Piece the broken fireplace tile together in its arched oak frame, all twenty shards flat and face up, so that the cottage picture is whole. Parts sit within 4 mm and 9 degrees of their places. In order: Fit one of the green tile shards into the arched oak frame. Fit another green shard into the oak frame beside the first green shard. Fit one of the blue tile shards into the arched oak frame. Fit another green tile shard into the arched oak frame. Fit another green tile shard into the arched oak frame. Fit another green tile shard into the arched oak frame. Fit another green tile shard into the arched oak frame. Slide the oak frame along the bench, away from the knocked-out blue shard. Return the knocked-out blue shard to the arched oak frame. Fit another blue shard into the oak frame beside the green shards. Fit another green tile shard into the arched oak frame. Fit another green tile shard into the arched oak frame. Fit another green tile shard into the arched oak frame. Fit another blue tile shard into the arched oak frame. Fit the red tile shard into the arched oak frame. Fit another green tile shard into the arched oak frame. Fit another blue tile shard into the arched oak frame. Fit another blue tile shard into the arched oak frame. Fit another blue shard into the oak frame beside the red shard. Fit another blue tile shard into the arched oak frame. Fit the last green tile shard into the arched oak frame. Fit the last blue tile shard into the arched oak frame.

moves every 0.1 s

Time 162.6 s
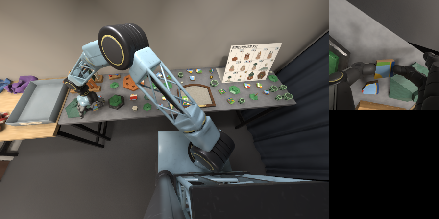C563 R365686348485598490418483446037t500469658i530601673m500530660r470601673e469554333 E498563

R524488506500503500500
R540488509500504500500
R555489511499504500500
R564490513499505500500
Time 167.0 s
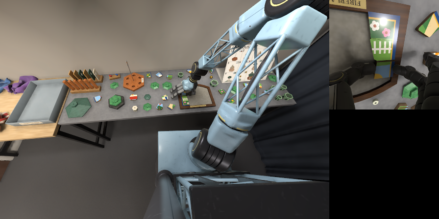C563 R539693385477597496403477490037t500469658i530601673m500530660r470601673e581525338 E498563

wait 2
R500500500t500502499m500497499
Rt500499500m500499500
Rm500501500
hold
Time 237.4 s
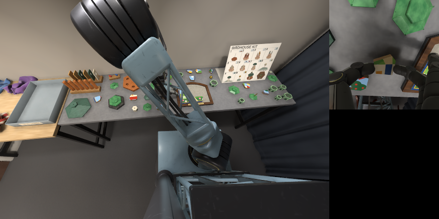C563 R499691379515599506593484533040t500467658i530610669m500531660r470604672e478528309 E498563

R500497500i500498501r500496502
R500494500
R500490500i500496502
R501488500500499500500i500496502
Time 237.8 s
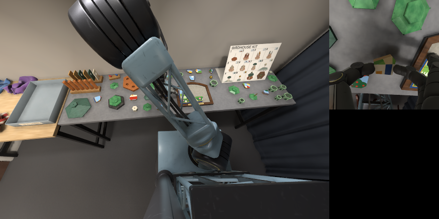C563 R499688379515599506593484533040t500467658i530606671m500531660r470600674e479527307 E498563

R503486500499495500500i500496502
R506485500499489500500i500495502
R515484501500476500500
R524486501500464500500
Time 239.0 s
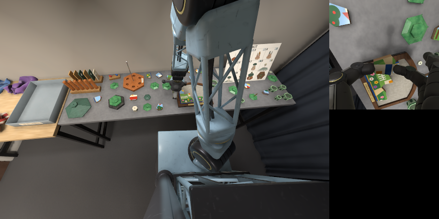C563 R521677381503599517511483598040t500468658i530601673m500531660r470600674e516510310 E498563

R520499502500475500500e524496506
R519499502500476500500e524497506
R519499502500476500500e523498506
R520500502500476500500e521499507
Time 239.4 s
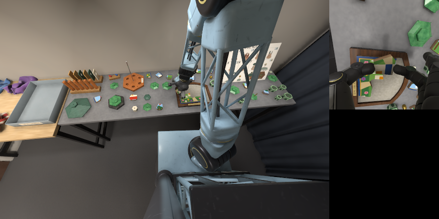C563 R529677382497599517477483596040t500468658i530601673m500531660r470600674e526508313 E498563

R519501502500476501500e519500508
R519502502500476501500e517501509
R519502502500475500500e515502509
R520502502500475500500e515502510
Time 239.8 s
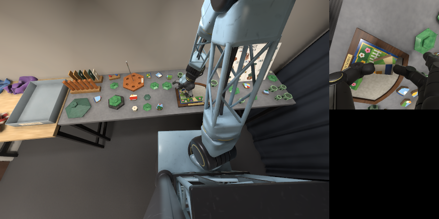C563 R537678383491599515445483582040t500468658i530601673m500531660r470600674e533509316 E498563

R520504502500475500500e519503512
R521505502500474500500e522504513
R521506502500473500500e524505513
R523506503501471501500e525506514
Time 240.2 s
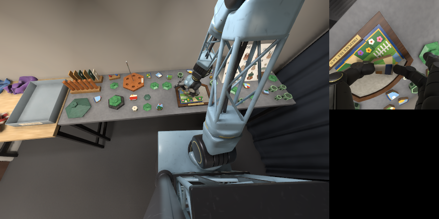C563 R545680383486599511419483556040t500468658i530601673m500531660r470600674e541510321 E498563

R525508503501468501500e527508516
R527510503500465501500
R528513503500461500500
R526515503500462500500
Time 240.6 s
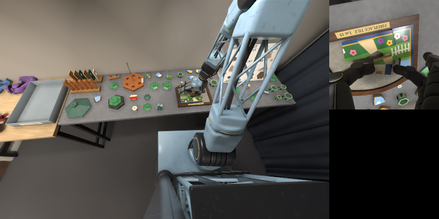C563 R556684385482598503402482508040t500468658i530601673m500531660r470600674e552514329 E498563

R518516502501472500500
R509515501500484500500
R503509501500493500500
R500503500
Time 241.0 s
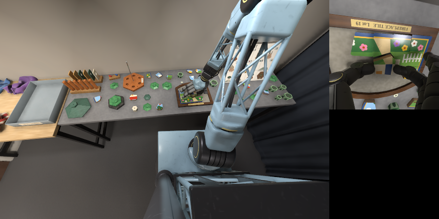C563 R560689385482598499403482486040t500468658i530601673m500531660r470600674e559518335 E498563

hold
hold
R500501500
R500503500501501500500
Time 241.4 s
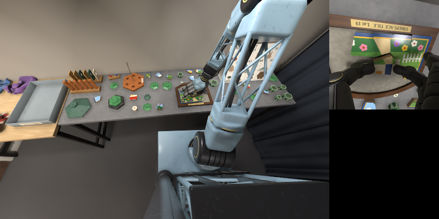C563 R560690385482598499403482487040t500468658i530601673m500531660r470600674e559518335 E498563

R500505500
R500506500
R500505500
R499504500
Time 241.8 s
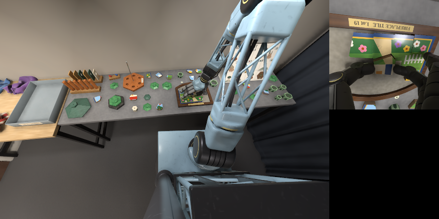C563 R560692385482598500402482487040t500468658i530601673m500531660r470600674e560519336 E498563

R499503499
R500503499
R501502498
R501501497
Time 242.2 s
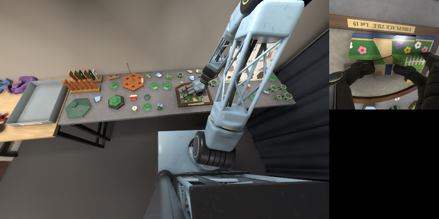C563 R560693384482598500403482487040t500468658i530601673m500531660r470600674e561520337 E498563

hold
R500500499
hold
hold
Rt500502499m500497499
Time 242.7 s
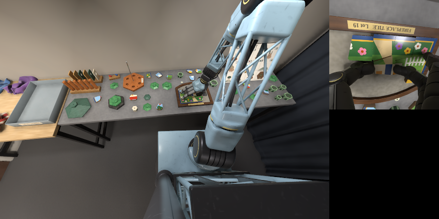C563 R560693384482598500403482487040t500467658i530601673m500530660r470600674e561520337 E498563

Rt500500499m500499500
Rt500499500m500501500
hold
Rt500498500m500502500
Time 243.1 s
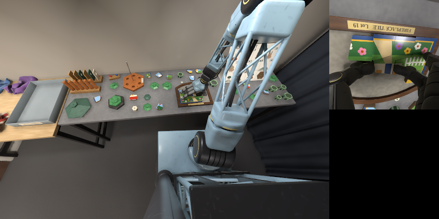C563 R560693384482598500403482487041t500467658i530601673m500531660r470600674e561520337 E498563

Rm500502500
Rt500497500i500504498m500502500r500504498
Ri500513493r500514491
Ri500518489r500516490
Ri500516489r500516489
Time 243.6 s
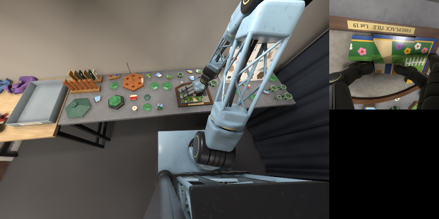C563 R560693384482598500403482487046t500464658i530612667m500533660r470611667e561520337 E498563

R500498500i500511491r500511492
R500496500r500508494
R500492499i500504497r500505496
R500487499
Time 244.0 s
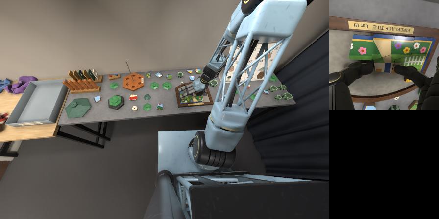C563 R560691384482598500402482487046t500464658i530623658m500533660r470624658e561519336 E498563

R500485500i500501499r500501499
R500487500
R501492503t500498502m500503502
R503496507
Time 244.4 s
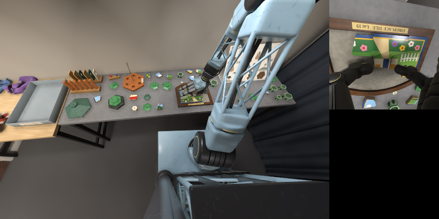C563 R560686384482598500403482487047t500464658i530624657m500534660r470623658e559516332 E498563

R507500521t500498502m500502502r500502498
R512502538m500501501
R517503555499500499500
R520503566
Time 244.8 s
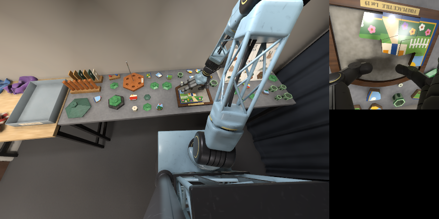C563 R564687398482598499402482487051t500462660i530624657m500536662r470623659e560521339 E498563

R521504571500501499500e500530538
R523504573500501499500e501533539
R522504573500501499500e503536538
R523504572e505539536
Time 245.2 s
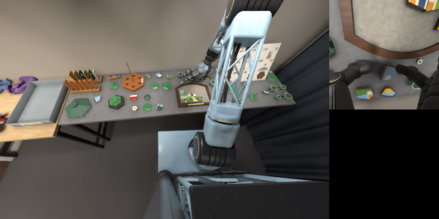C563 R573688428483599498402483488051t500462660i530624657m500536662r470623659e561535355 E498563

R521504569501501499500r500503497
R519504563
R515503549501501499500
R510502529
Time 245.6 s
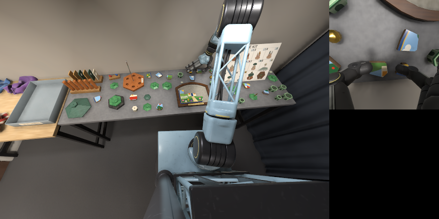C563 R581689453484599497402484489051t500462660i530624657m500536662r470622659e563551367 E498563

R504500513
R501499504
hold
hold
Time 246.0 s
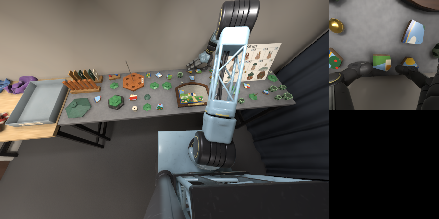C563 R582689456484599498402484490051t500462660i530624657m500536662r470622659e564553369 E498563

hold
R500507499
R499514499
R499517499
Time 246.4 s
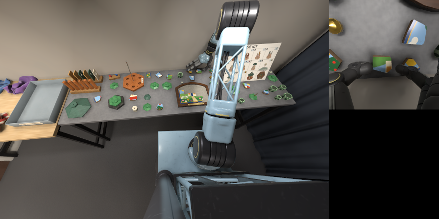C563 R582692456484599498402484490051t500462660i530624657m500536662r470622659e564554370 E498563

R499514499
R500511499
R500508500
R500504500
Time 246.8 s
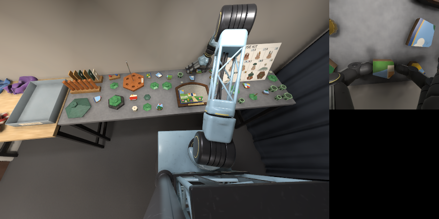C563 R582697456484599498402484490051t500462660i530624657m500536662r470622659e565557371 E498563

hold
Rt500499501
Rt500501499m500498498r500502498
Rt500505499m500495498
Rt500508499m500491498
Rt500510499m500490499r500503497
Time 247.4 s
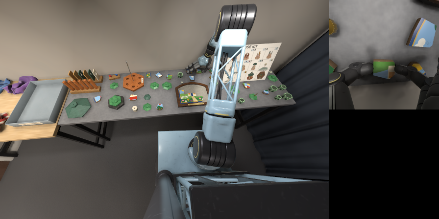C563 R582697456485599498402485490045t500465659i530624657m500533661r470621660e565557371 E498563

Rt500499500i500499501m500499499r500502498
Rt500499500i500493505m500497499r500498501
Ri500493506m500497498r500495504
R500498500t500505498i500492506m500492498r500495504
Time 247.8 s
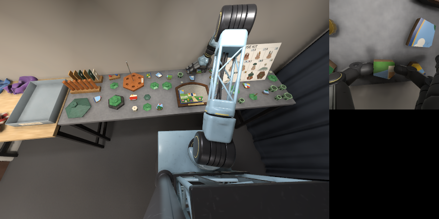C563 R582697456484599498402484490044t500465659i530619661m500532660r470616665e565557371 E498563

R500496500t500506498i500492506m500493498r500497502
R500492500i500492506r500498501e495496499
R500488500i500492505
R500486500i500492505
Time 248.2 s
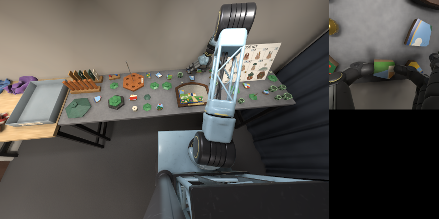C563 R582694456484599498402484489043t500466658i530610668m500532661r470607671e563555371 E498563

R501486500i500492505m500493497r500504497
Ri500493504
R500496500
hold
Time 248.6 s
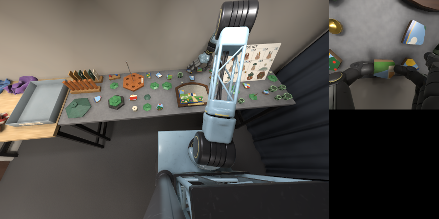C563 R582691456484599498402484490043t500466658i530601673m500532661r470606671e563553369 E498563

R500499500
hold
hold
R500497500
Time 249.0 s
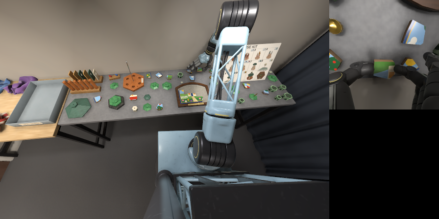C563 R582691456484599498402484490043t500466658i530601673m500532661r470606671e563553369 E498563

R500494500
R500490500
R500489499
R500490495
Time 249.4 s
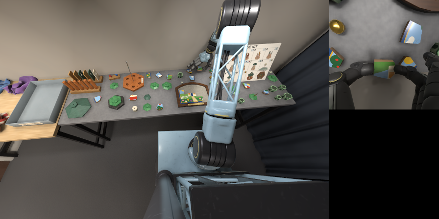C563 R582687456484599498402484490043t500466658i530601673m500532661r470606671e563551368 E498563

R499491488
R496492472499500501500
R494494454499500502500
R493496439499500502500e500465470
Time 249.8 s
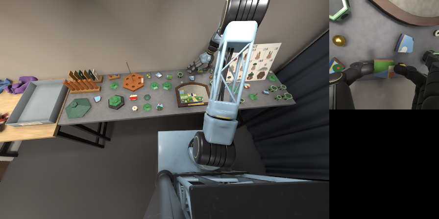C563 R580685445483599498402483490043t500466658i530601673m500532661r470606671e563543362 E498563

R492497432499500502500e499464467
R491499430499500502500e501466467
R492500429499499502500e504470467
R492502429498499503500e505473469
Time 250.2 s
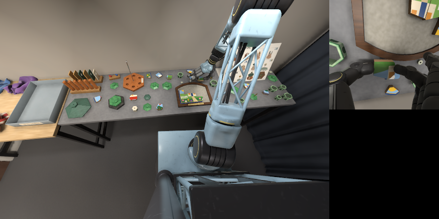C563 R577684417481598498402481489043t500466658i530601673m500532661r470606671e564529348 E498563

R491504430e505477471
R492506436498500502500e506482475
R494507444498500502500e507487480
R496507462e506493489
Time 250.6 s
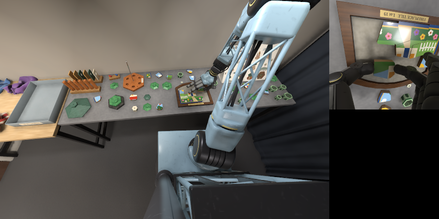C563 R574687391478598496403478489043t500466658i530601673m500532661r470606671e566521337 E498563

R498507479e504499497
R499505492499499501500e502501501
hold
hold
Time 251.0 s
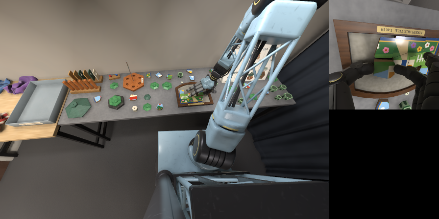C563 R573689385477597496403477489043t500466658i530601673m500532661r470606671e568520336 E498563

hold
R500503500
R500505500
R500507500500500501500
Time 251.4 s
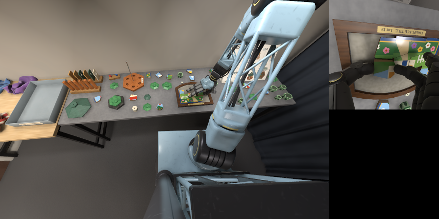C563 R573690385477597495403477489043t500466658i530601673m500532661r470606671e568521337 E498563

R500506500
R501505500
R500503500
R500503500
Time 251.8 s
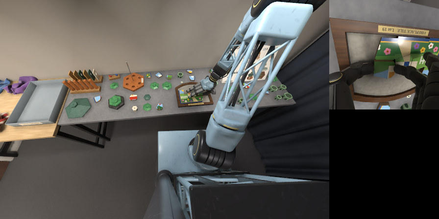C563 R573692385476597495404476489043t500466658i530601673m500532661r470606671e570522339 E498563

R500504499
R499503498
R497501496
hold
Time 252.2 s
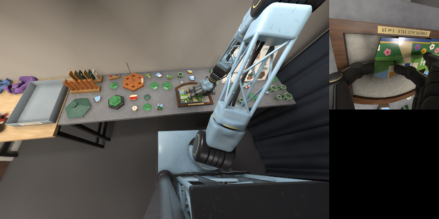C563 R573693384476597495404476489043t500466658i530601673m500532661r470606671e570523339 E498563

R499500498
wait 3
Rt500503499m500494497r500504497
Rt500501500m500498499r500501499
Rt500499500m500501500r500501500
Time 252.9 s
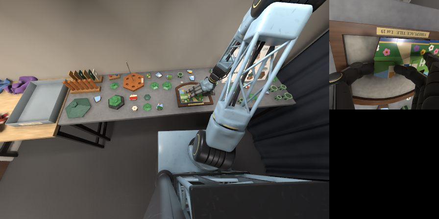C563 R573693384476597495404476489043t500466658i530601673m500532661r470604673e570523339 E498563

hold
Rt500499500m500501500
Rt500498500m500502500r500501499
Rt500497500i500506497m500502500r500504497
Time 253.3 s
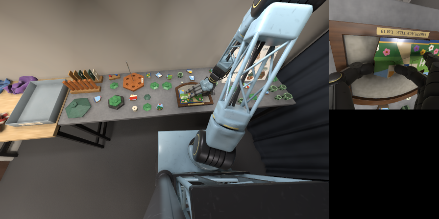C563 R573693384476597495404476489046t500465658i530601673m500534661r470606671e570523339 E498563

Rt500498500i500514492r500511492
Ri500516490m500500499r500514489
Ri500515489r500513490
Ri500510492r500509493
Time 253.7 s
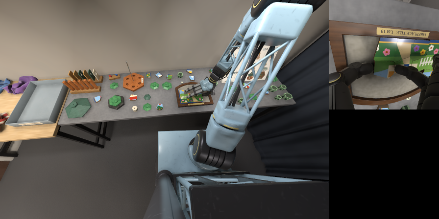C563 R573693384476597495404476489048t500463658i530619662m500534660r470621660e570523339 E498563

Ri500507494r500505496
Rr500502498
Ri500503498
R500497500r500503497
